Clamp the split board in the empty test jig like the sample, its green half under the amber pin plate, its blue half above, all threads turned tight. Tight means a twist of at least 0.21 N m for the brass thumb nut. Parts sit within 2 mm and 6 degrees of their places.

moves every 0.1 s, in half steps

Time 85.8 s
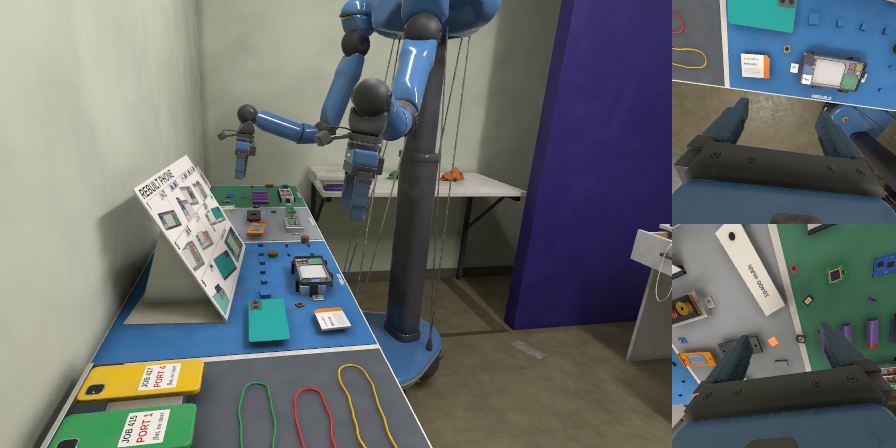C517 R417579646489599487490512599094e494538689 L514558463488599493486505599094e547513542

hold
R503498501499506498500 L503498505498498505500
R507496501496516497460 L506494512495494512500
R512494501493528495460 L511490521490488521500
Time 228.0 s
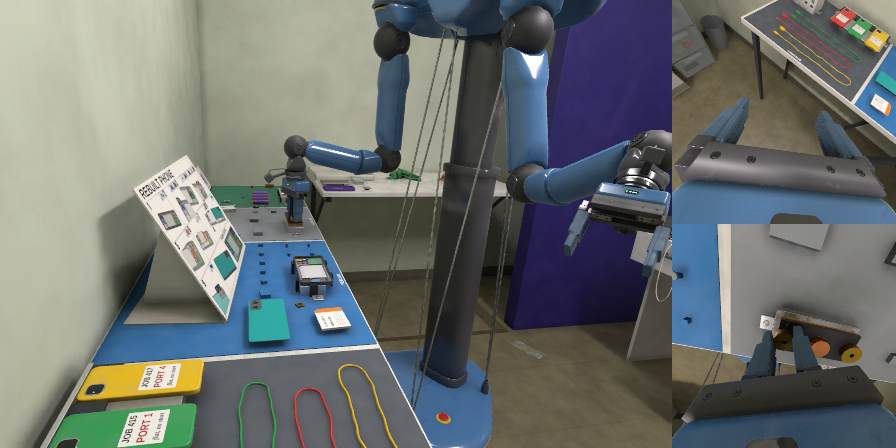C517 R475599583500600500444500583027e549550611 L607555400446564446429500571094e623546504

hold
hold
R500500500500502500510
hold
hold
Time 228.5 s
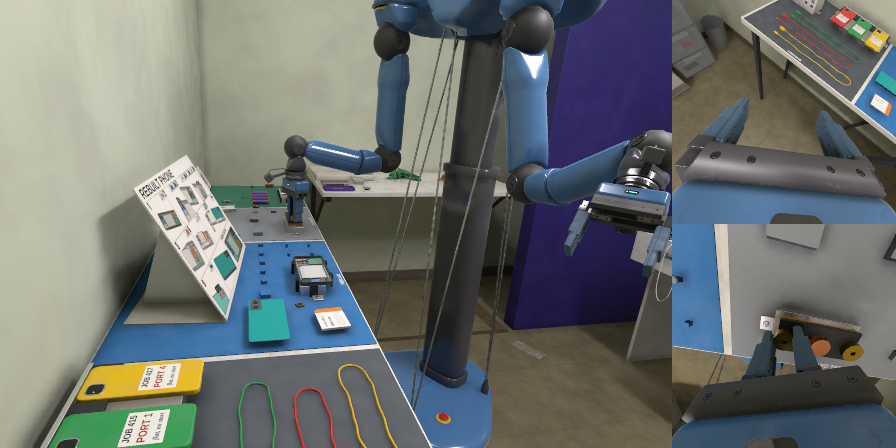C517 R475599583500600500445500584029e549550611 L607555400446564446429500571094e623546504

hold
hold
hold
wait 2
R502482504
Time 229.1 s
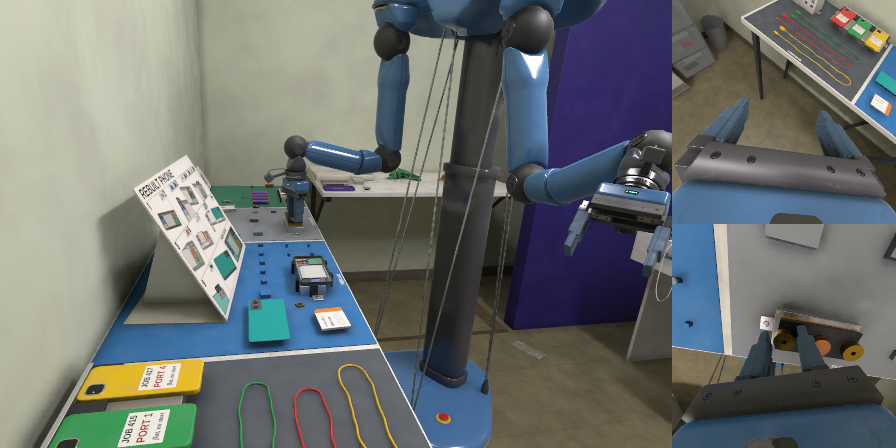C517 R475599584500600500446500584037e549550611 L607555400446564446429500571094e623546504

R504462507499500503533
R507446521496500509500
R512438536494500514500
R515436542495500516500
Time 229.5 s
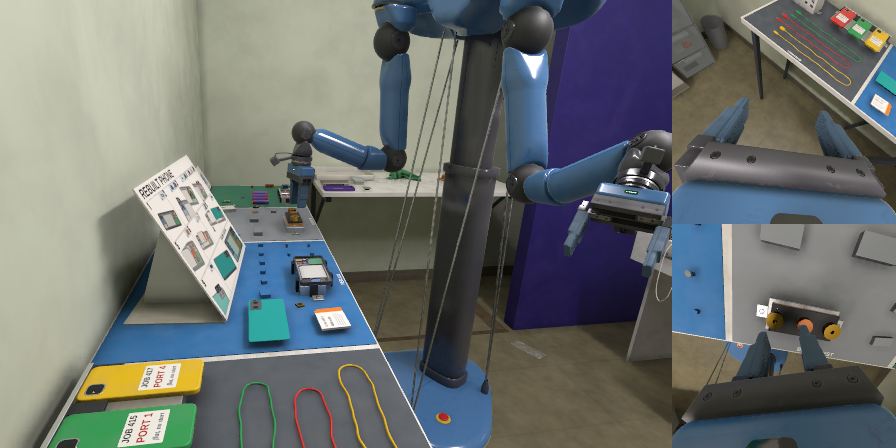C517 R477586589492600497446499584049e554549612 L607555400446564446429500571094e623546504

R514442540495500516500
R510458528495500512500
R505472518497500508500
R502486508
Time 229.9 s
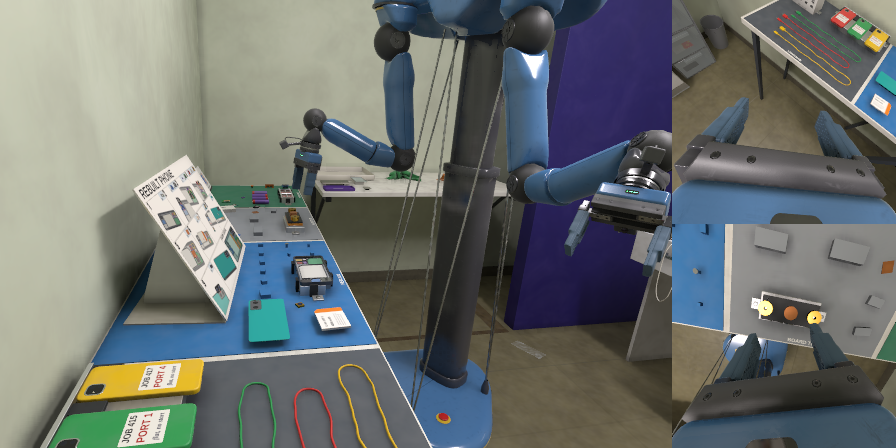C517 R479578594484598494446497584070e561548613 L607555400446564446429500571094e623546504

hold
hold
hold
hold
hold
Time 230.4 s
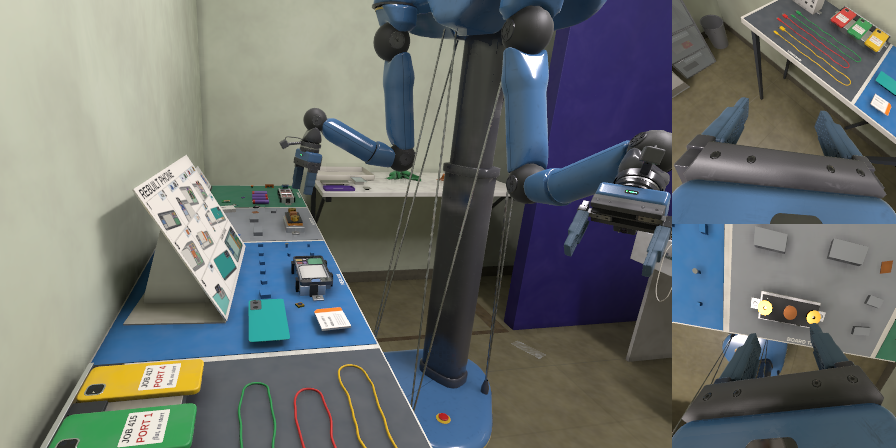C517 R479578595484598494446496584070e562548613 L607555400446564446429500571094e623546504

hold
hold
hold
hold
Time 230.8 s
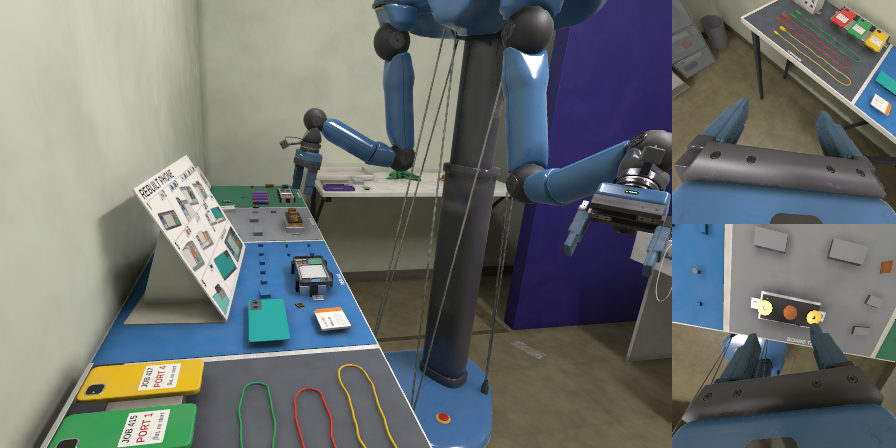C517 R479578595484598494446496584070e562548613 L607555400446564446429500571094e623546504

hold
hold
hold
hold
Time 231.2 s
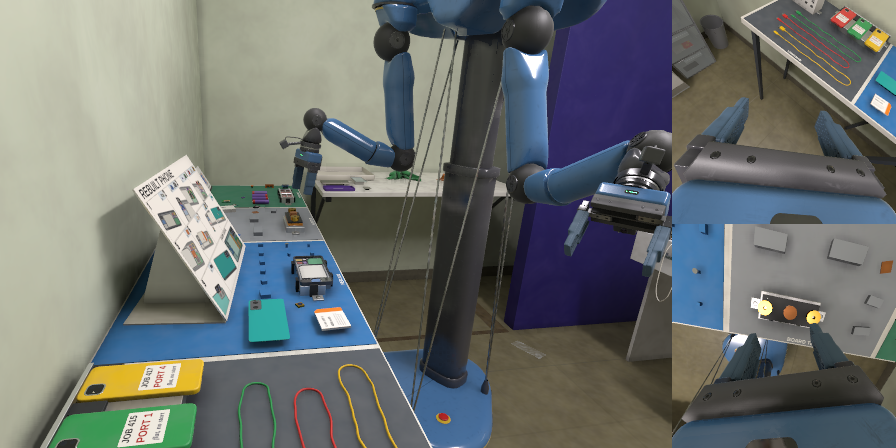C517 R479578595484598494446496584070e562548613 L607555400446564446429500571094e623546504

done
